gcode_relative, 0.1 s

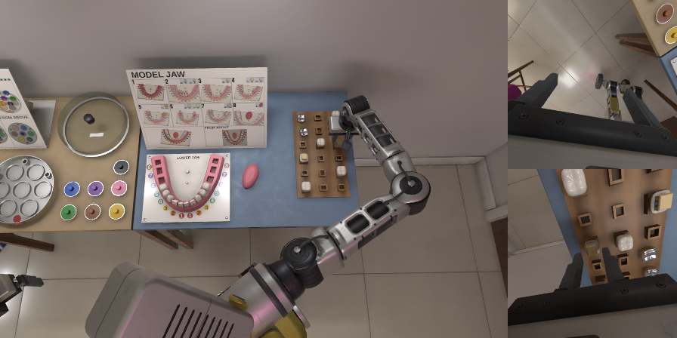R 281 -617 71, 0 0 -100, 60 80 0, 33. L 413 375 259, 0 0 -100, 0 -100 0, 110. Base. Camera 60 -99 1207, 26 -19 -95, -61 -79 -1

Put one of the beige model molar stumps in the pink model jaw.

T1 G91 G1 X0.2 Y0.2 Z-1.5
